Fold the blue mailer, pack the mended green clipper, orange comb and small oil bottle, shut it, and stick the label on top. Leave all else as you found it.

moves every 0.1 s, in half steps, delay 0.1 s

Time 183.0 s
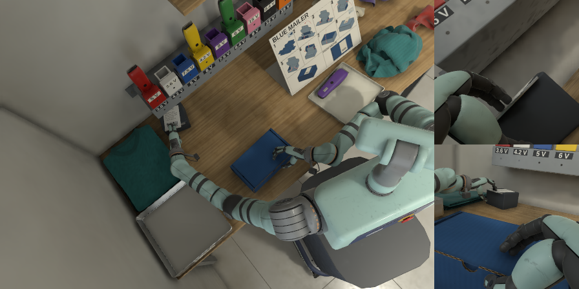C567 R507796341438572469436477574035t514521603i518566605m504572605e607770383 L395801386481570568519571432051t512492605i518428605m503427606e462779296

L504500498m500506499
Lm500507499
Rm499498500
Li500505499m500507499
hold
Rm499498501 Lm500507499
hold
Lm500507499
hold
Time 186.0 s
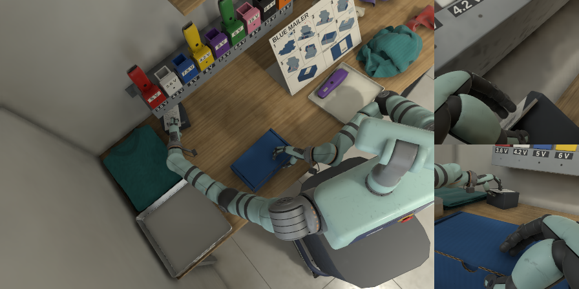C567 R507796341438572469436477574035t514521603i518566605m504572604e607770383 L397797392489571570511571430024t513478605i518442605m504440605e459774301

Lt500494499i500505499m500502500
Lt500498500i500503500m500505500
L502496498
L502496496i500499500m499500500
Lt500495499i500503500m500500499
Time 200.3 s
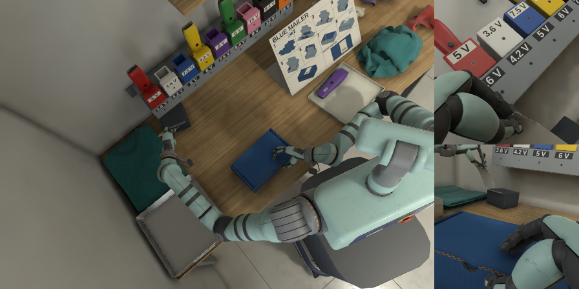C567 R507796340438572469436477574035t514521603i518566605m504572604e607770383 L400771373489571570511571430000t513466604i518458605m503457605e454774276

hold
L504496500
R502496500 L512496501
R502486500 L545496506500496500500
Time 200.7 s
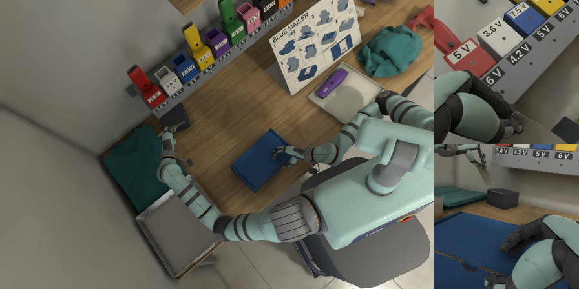C567 R507796341438572469436477574035t514521603i518566605m504572605e607770383 L400771374489571570511571430000t513466604i518458605m503457605e454774276

R500474500 L579496511500492500500
R502470500t500494501i500501500 L595496514500492500500e539534483
R504472506t499494501i500499500m501497500 L600496516500492500500e550542500
R505480538504494498500t499494501i500500501m501496500 L598496516500492502500e559546513
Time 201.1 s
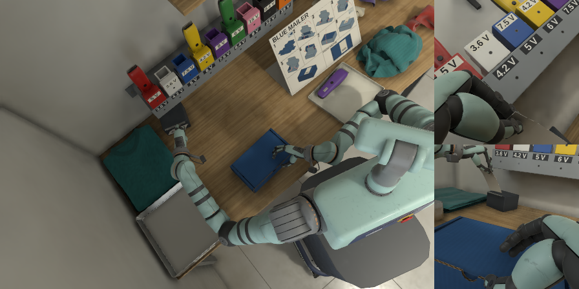C567 R507792341438573469436477574036t514520604i518566605m503571605e607768383 L414771376486571569514570430000t513466604i518458605m503457605e460780272

R505488566505488494500i500498500 L594496516500492502500e568548522
R506490578505486494500t499499500i501500500 L594498516500492500500e577546530
R507490580505488494500t500506499i500496499 L596498516500492500500e585542533
R507490580505488494500t500502500i500497500m500497500 L595496514500492502500e591536537
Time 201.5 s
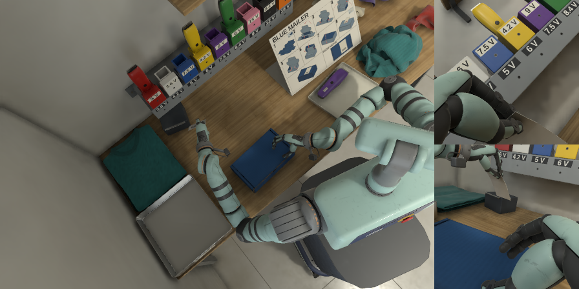C567 R508789353443576467431477568039t513515604i518565605m504568605e610756392 L435771380481571568518571432000t513466604i518458605m503457605e475790276

R506490578505486494500t500504500i500495500m500495500 L595496514500492502500e581526527
R506490578507486493500m500495500 L594496514500492500500e559514513
R507492580507488493500t500503500i500496500m500495500 L594496514500492500500e545508506
R506490578505488494500t500503500m500495500 L594498514500492500500e539506505
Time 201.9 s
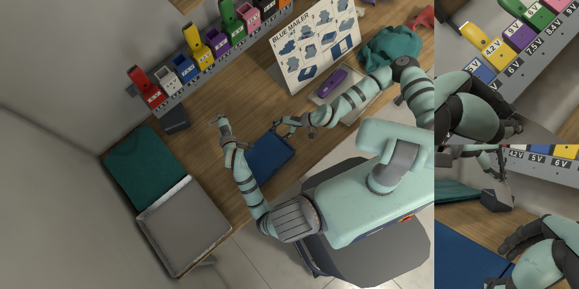C567 R509788370451580466423478560030t513519604i518560605m504563605e614739399 L456771383476571567522571433000t513466604i518458605m503457605e493796281

R506490578505488492500t500503500i500496500m500495500 L594498514500492500500e537506509
R504490578505488492500t500503500m500495500 L594496514500492502500e533504511
R504490578507488493500t500505499i500496499m500498499 L594496514498492502500e529500514
R504490576507486493500t500501500i500498500m500498500 L592496514498492500500e524498518
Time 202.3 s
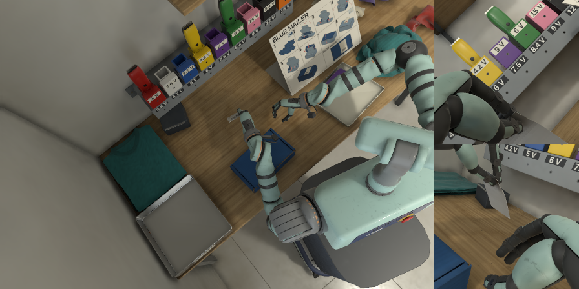C567 R510787388458584464417480551023t513522604i518556605m504558605e613723402 L476771387471570565527571435000t513466604i518458605m503457605e502798283

R506490568505488494500t500502500i500498500 L583498513500492500500e516498521
R503492540504494496500t501512497i499492498m500495499 L549498506e505500514
R501496510t500501500i500499500m500498500
Rt500504499i500498499m500498499
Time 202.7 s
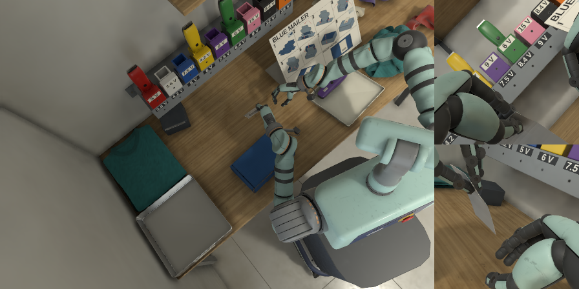C567 R511785403464587465412481544015t513526604i518552605m504555605e608712401 L493771390467571563530571436000t513466604i518458605m503457605e506797286

Rt501510497i500493498m500496499
Rt499500500i500500501m500499500
Rt500506498i500497499m500498499
Rt499492503i500506502m500502501 L500500500
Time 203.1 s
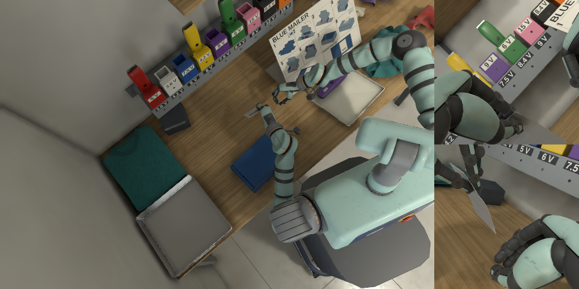C567 R511786402465587465412482544002t514534602i518547603m504551604e608712401 L493771390467571563530571436000t513466604i518458605m503457605e506797286

L498500498
Lt502489496i499508497
L500498498
hold
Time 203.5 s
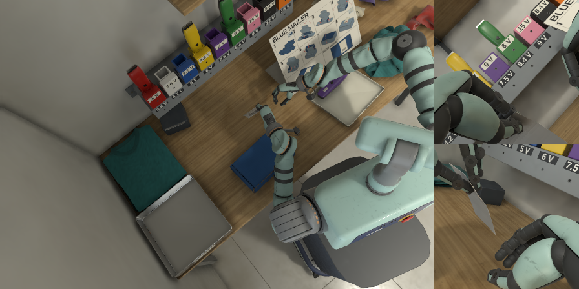C567 R511786402465587465412482544013t513527604i518552605m504553605e608712401 L492771390467571563530571436000t513466604i518458605m503457605e506797286

Rt500499500
B495499505
B483496516
B468492530
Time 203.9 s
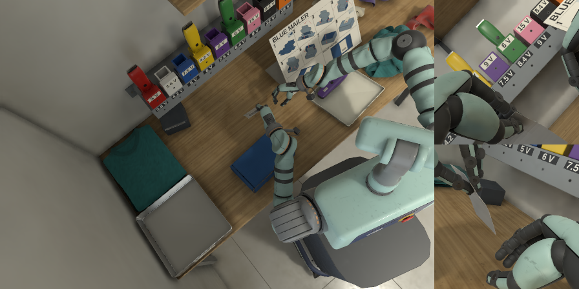C567 R511786402465587465412482543014t513526605i518553605m504553605e607712401 L492772389467571562530570436000t513466604i519458605m503457605e506797285

B457490541
B452488546
B453489544
B462491536
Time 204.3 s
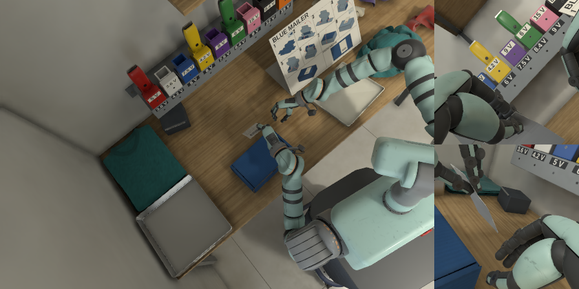C567 R510785380469587461407481533015t513526605i518553605m504553605e606711391 L492771365460571559537571440000t513466604i519458605m503457605e518798263

B476494523
hold
hold
hold
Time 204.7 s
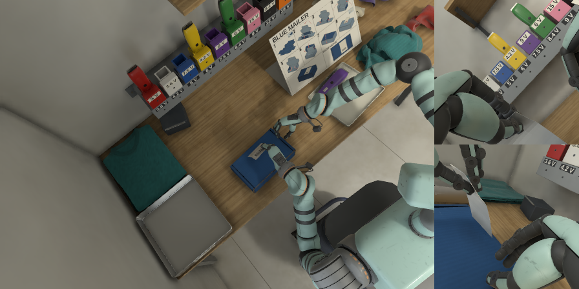C567 R511785365472587459405481526015t513526605i518553605m504553605e604712383 L495771349456570556541571443000t513466604i519458605m503457605e527797251

hold
hold
hold
hold
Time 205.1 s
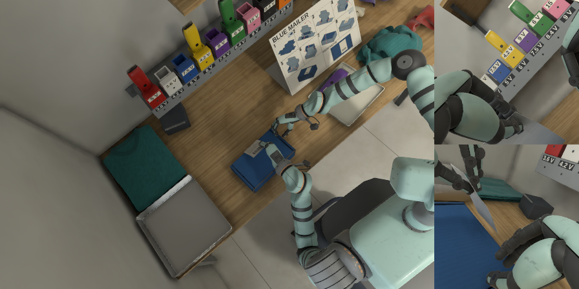C567 R510786367472587459405482526015t513526605i518553605m504553605e605712384 L493771351456571555542571443000t513466604i519458605m503457605e527798251

hold
hold
hold
L502512500498502502500e479498494
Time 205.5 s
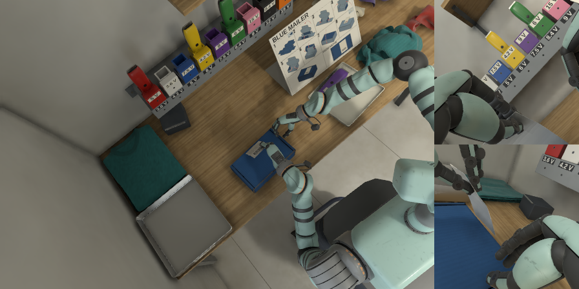C567 R510786367472587459405482526015t513526605i518553605m504553605e605712384 L494771351456571555542571443000t513466604i519458605m503457605e527797251

R498496496 L504526502496502504500e460498483
R469502491 L509530493496502504500e464498475
R443506485 L516528481e475498466
R436508481500498500500 L518530474e483500461
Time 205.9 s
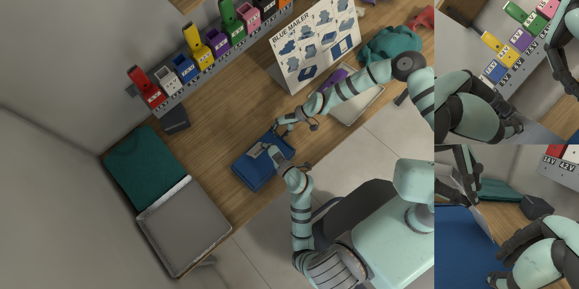C567 R507786366472587459405482526015t513526605i518553605m504553605e602712383 L495776351455571554539570441000t513466604i519458605m503457605e521797247

R440510477 L518534474e495500462
R446512472 L518538478e505500465
R451512468 L517540485
R461514471 L511540489
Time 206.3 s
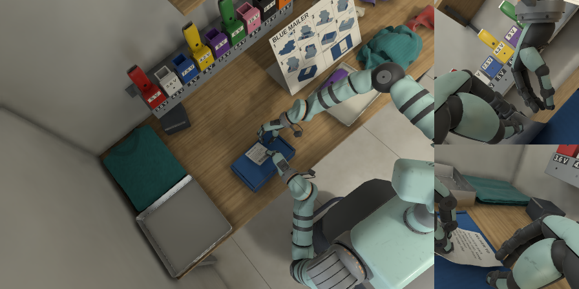C567 R493789361473587458405482525015t513526605i518553605m504553605e588715376 L498784346455571554539570441000t513466604i519458605m503457605e520797239

R472518476 L505534494
R487520487 L504518498
R498520494 Lt501491497i499506498m501503499
R502512498 Lt500497499i499502499m500501499
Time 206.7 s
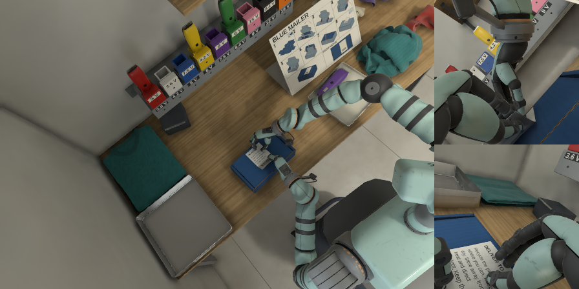C567 R487793356473587458405482525015t513526605i518553605m504553605e582720372 L500792344455571554539570440000t513466604i519458605m503457605e522797235

Lt500501500i500499500m500499500
Lt500501500
Rt497497501m499500501 Lt501501500i500497501m500497500
Lt501502500i500496501m500497500
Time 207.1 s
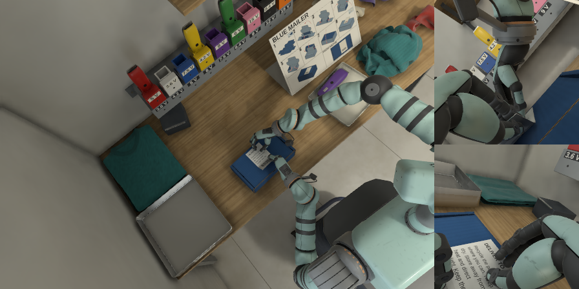C567 R487794356472587458405481525013t515528604i518553605m504553605e582721372 L500792344455571554539570440000t512469605i518459605m503456605e522797235

Rt496496501 Lt501505500i501491501m500494500
Rm499500501 Lt500512499i500485500m500490500
Lt500513499m500491500
Rt495495500 Lt500512499i499491499
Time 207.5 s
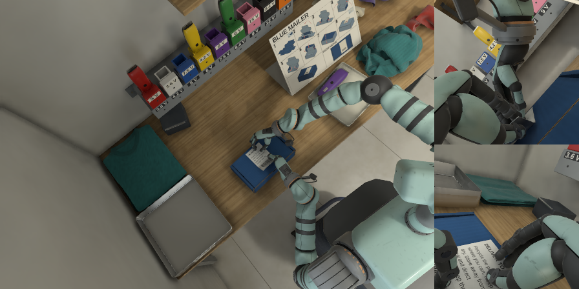C567 R487794356472587458405481525013t514527604i518553605m503553605e582721372 L500792344455571554539570440009t513474605i518453607m503450605e522797235

Lt500508499
Lt499506499
Rt494495501 L504496496t499507499i500498499m500498500
L507496491t499505500
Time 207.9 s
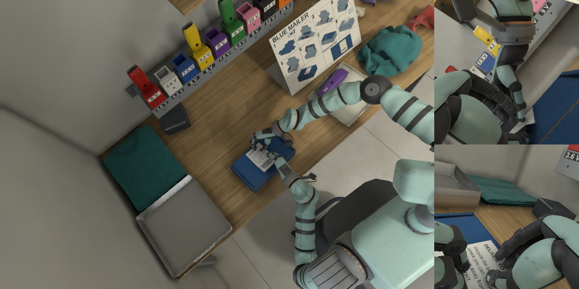C567 R486794356472587458405481525014t514526604i518553605m503552605e582721372 L500792344455571554539570441025t513482603i517444606m503444605e522797235

L513496487t499504501i500498500m500498500
Rt494495501m500502501 L520496480
L522494476t500500501i500498500m500498500
Rt493494501 L516494479498498496500t501499501i500501500m500499500
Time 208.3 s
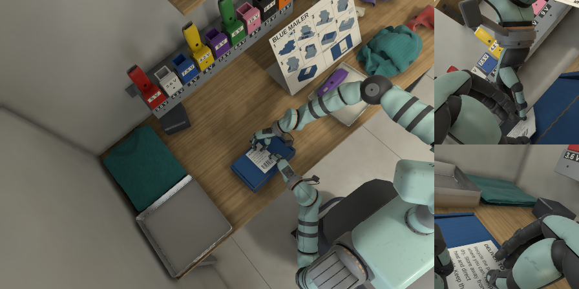C567 R487794356472587458405481525013t514527604i518553605m503552605e581721372 L503791341455571554539570440030t512485603i518442605m503442605e524797232

L508494481493496491500t501498501i500498500m500498500e508500495
L488496481489494487500e490500501
Rt492493501 L472496476485494483500t500498500m500498500e478498502
L457498465482494481500e477498494
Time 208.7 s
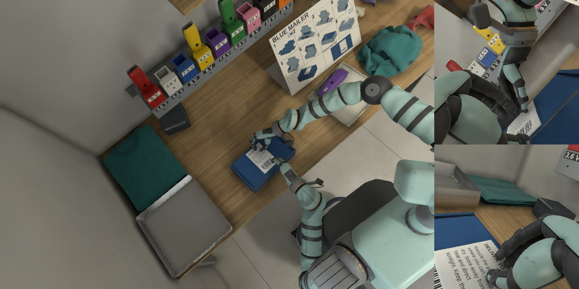C567 R487794356472587458405481525013t514527604i518553605m503553605e581721372 L504791337458576550545565438029t513483604i518441605m503440605e525797231

Rt492492500 L444498454482494481500t500501500i500499500e481496486
L433500443482492481500i500499500e478492476
Rt491492500 L431500442485494483500e476490472
Rt491492501m500502502 L457500463489496491500e485494483
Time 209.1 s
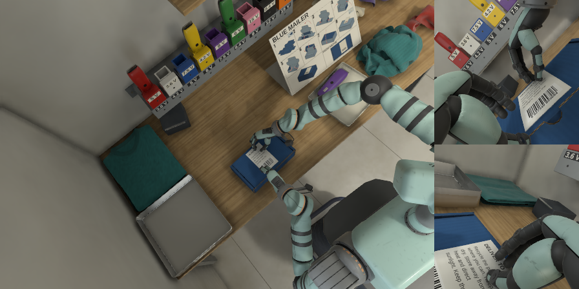C567 R487794356472587458405482525013t514527604i518553605m503553605e581721372 L492791327468587538556549433030t513482604i518439605m503439605e520796227

L487498489
Rt497498500i500498499m500500501 L500498500
Rt499504499i500495499m500499500
Rt499503499i500497499 L500502500t500499500
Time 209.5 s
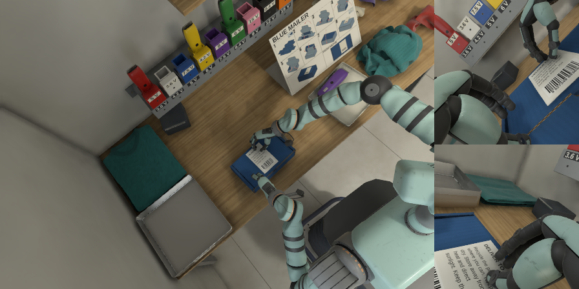C567 R486794356472587458405482525013t514526604i518552605m503552605e581721372 L487792322471590533559544432031t513483604i518439605m503439605e518795225

L500518500502500502500
Rm500499500 L500532500504500502500i500501500
Rt499500500 L500532500504500502500t500499500m500501500
R506506496 L500526500502500504500
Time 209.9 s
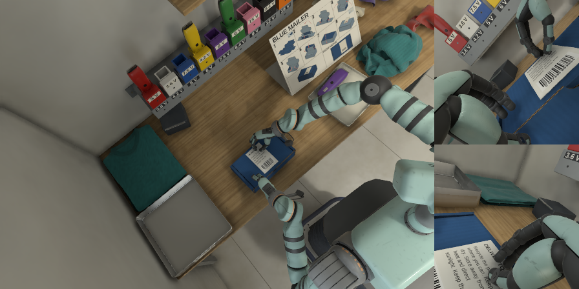C567 R486794356472587459405481525009t514529603i518549604m504552604e582721372 L486796322471589534559545433030t513482604i518439605m503439605e518794222

R518506480 L500514502
R533506463
R538508455 Lm501502501
R538508453500498498500
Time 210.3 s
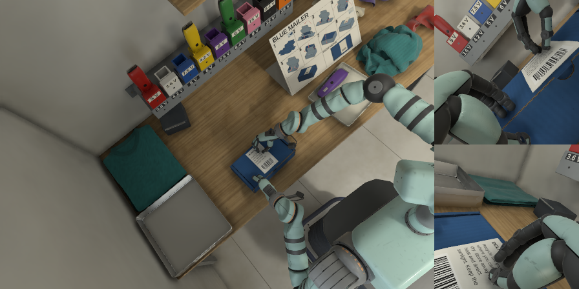C567 R490794353472587459405481525009t513530603i518549604m504554605e585722374 L486798322468588536558548434030t513482604i517439605m503438605e519794220

R540508451t500501500i500499500
R536506453 Li500501500m501503501
R512494471t500496501i500504501m500499500
R483478493m500500501 Li500502500
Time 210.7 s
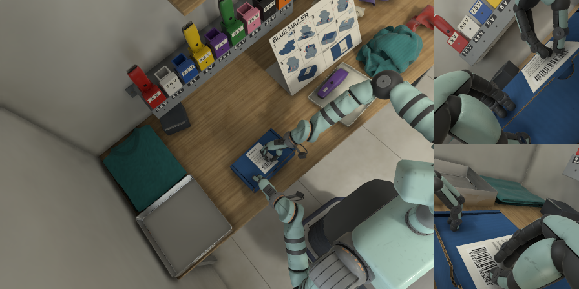C567 R498795343472587460405481525008t513530603i518549604m504553604e592726378 L486798322468588536558548434030t513482604i518439605m503438605e519794220

R467480509m500501501 Lm501504501
R477490508
L500508502498500496500i500502499
hold
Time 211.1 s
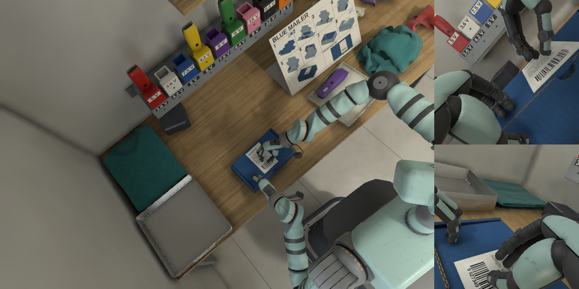C567 R493792343473587459405482525014t513526604i518553605m504553605e587722376 L486798322468588536558548434029t513482604i518440606m504439605e519794220

hold
L502498500500500500500m500504501
hold
Li500499500
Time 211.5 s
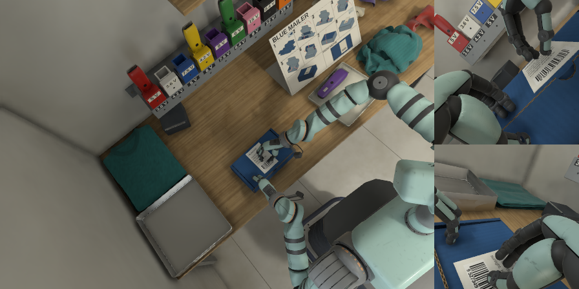C567 R493792344473587459405482525014t513526604i518553605m504553606e587722376 L486798322468588536558548434029t513482604i518441605m504439606e519794220

Li500499501
hold
R494496502 L502502500
R471494514 L502510502498500496500m501503499
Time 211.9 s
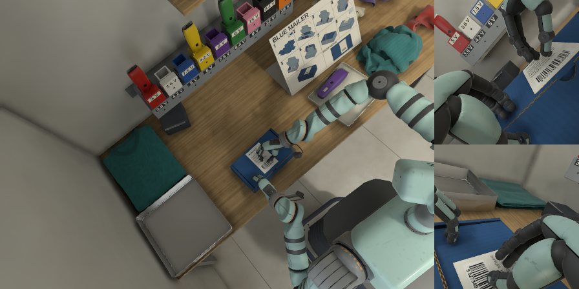C567 R493792344473587459405482525014t513526604i518553605m504553606e587722376 L486798322468588536558548434029t513482605i518440605m503440606e519794220

R450496526 L502514502496500496500
R442502531
R448510530 L500512502
R468516521 Lm501506500
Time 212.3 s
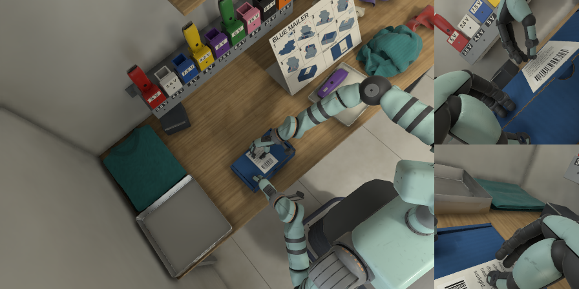C567 R484792348473587458405482524014t513526604i518553605m504553606e578719369 L486798322468588535558548434030t513482605i518439606m503438605e520794221

R492518505
R515510485 Li500501499m501506499
R528508470 Lm500507499
R531508465t499498501
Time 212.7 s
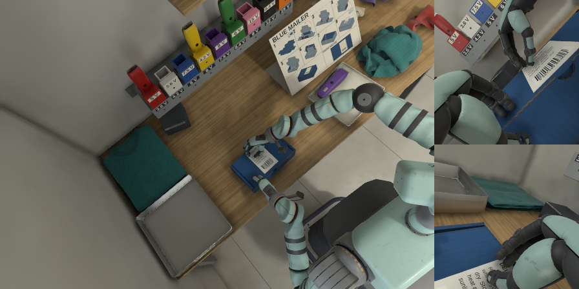C567 R481794349472587459405481525014t513527604i518553605m504554605e576721367 L486798322468588536558548434030t513482604i518440606m504438605e520794220

R531508463 Lm501508500
R531506463m499497500 Lm501508500
R533506461t499497501 Li499501500
R533506461t499496501m499496499
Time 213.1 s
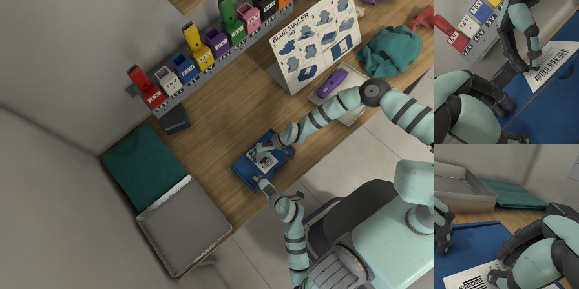C567 R487794342472587459405481525014t513527604i518553605m504556606e582724372 L486798322468588536558548434030t513481604i518440605m503438605e520794220

R529506467 Lm501508500
R516506481m500496500 Li500501501m501509500
Rt499496501
Rt499495501
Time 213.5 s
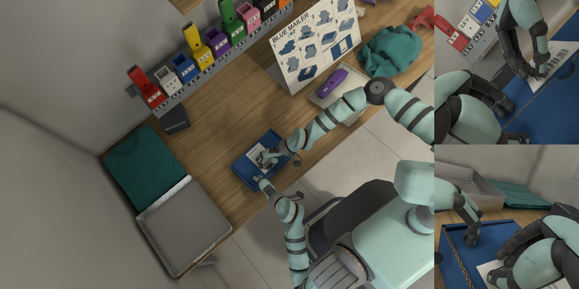C567 R492795337472587459405481525013t513527604i518553605m503553605e586728374 L486798322468588536558548434029t513481604i517440605m503438605e520794220

Rt499495501
R504502498t499495501 Lm500509499
R504490498m501499500 Li501500500
R502478498t499495501 L500510504m500510499
R500472500t500499500m500501500 L500498502
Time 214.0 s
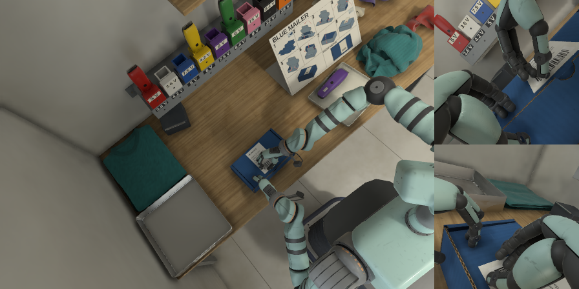C567 R492794336473587459405482525015t512524605i518553605m503551605e586727375 L486798322468588536558548434029t513481604i517441606m503439606e520794220

R508470505498504500500t500499499i500503500m500505500 L500486502i500500499
R532470525496514502500t501498499i500506500m500507500e542492527 L502478500m501508498
R554466546494524502500t501500499i500503500m500504500 L496470496500502498500t500502500i500497500m501497500
R563466553494530502500t500495500i500506500m500507500 L473464492498506496500t500505500i500494500m500489500
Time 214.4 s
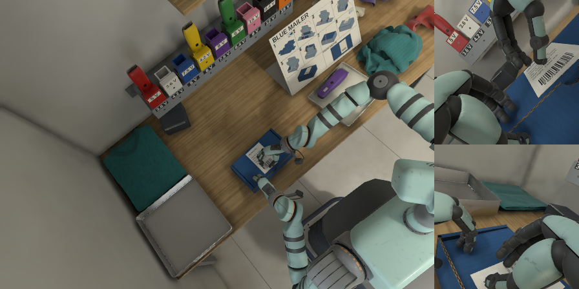C567 R494788339470586459406482530020t512522605i518555605m504555605e590723378 L486796322469589535559546433024t513482604i518441605m504448605e519795222

R562468551494530504500t500497500i500503500m500503500 L451462490494510497500t500502500i500497500m500491501e434480501
R558470551494530504500t500492500i500508500m500508500 L441462487494512497500t500506500i500494500m499489500e421474496
R556470552494530502500t500497500i500502500m500502500 L437462487496512496500t500502500i500498500m500496500e423470492
R556472552494528502500t500493500i500507500m500507500 L439462487496510496500t500507500i500493500m500492500e427466492
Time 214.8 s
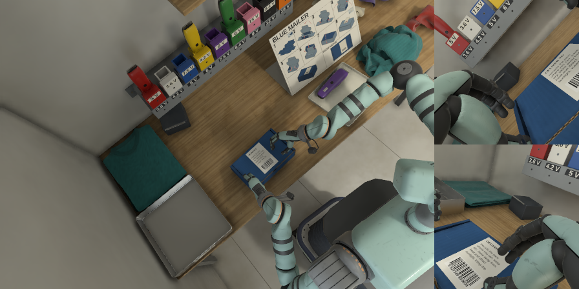C567 R507781351459584464416481551030t512518604i518561605m504561605e608725385 L477788320474590534555543428035t513485605i518436605m504438605e507791222

R558470551494528502500t500497500i500502500m500502500 L441462487494510497500t500502500i500498500m500498500
R560470551494530502500t500492500i500507500m500507500 L441462487494512497500t500507500i500494500m500493500
R552472544496526502500t500489500i500511500m500511500 L449466488496510496500t500511500i500490500m500489500
R530484524498514500500t500486500i500514500m500515500e528488502 L473478492t500512500i500488500m500488500
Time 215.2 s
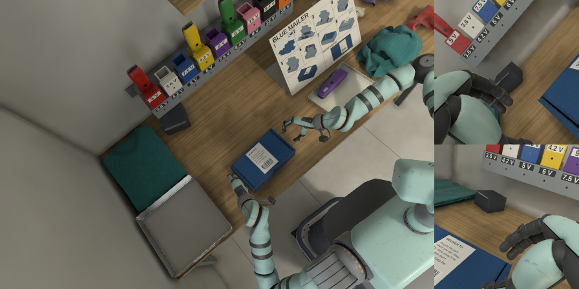C567 R520775363450581470430482569041t512512604i518566605m504566605e624724388 L463781317480593532550538422046t513490605i518431605m504431605e491782219

Rt500489500i500511500m500511500e506488501 L494492497
R500498498500500500500 Lm500496500
R500498498
Lt500501500
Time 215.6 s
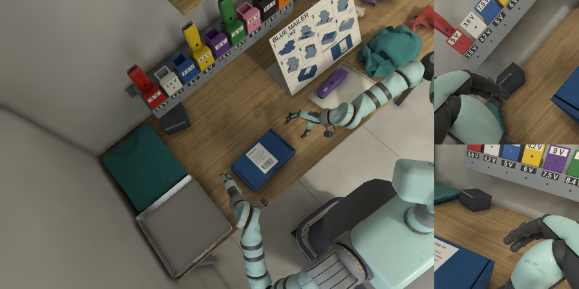C567 R523773366448581473435483574069t512499605i518580605m503580605e628723388 L459778316481593531548537421069t513501605i518419605m504420605e488779219

hold
L504498500
L504498500
hold
hold
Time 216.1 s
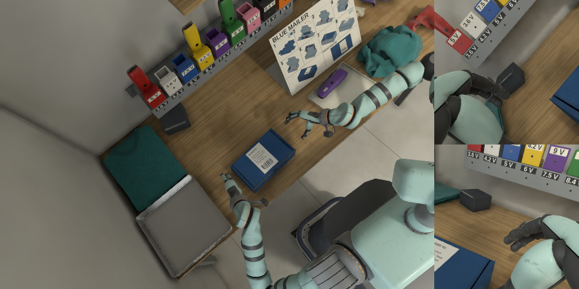C567 R523773366448581473435483574070t512498605i518581605m503581605e628723388 L460778317481593531549537421070t513502605i518419605m504419605e488779219

hold
hold
hold
hold
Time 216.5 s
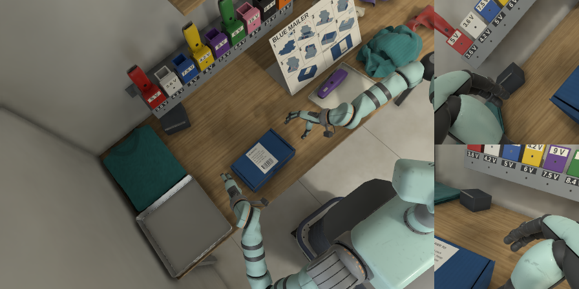C567 R523773366448581473435483574070t512498605i518581605m503581605e628723388 L460778317481593531549537421070t513502605i518419605m504419605e488779219

hold
hold
hold
hold
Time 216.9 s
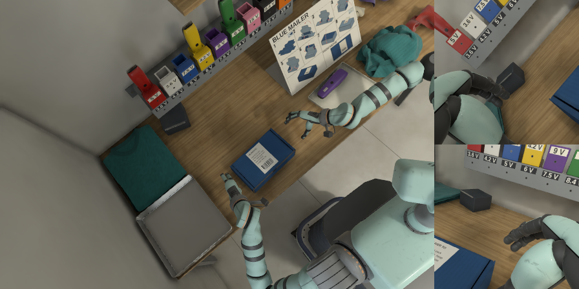C567 R523773366448581473435483574070t512498605i518581605m503581605e628723388 L460778317481593531549537421070t513502605i518419605m504419605e488779219

done
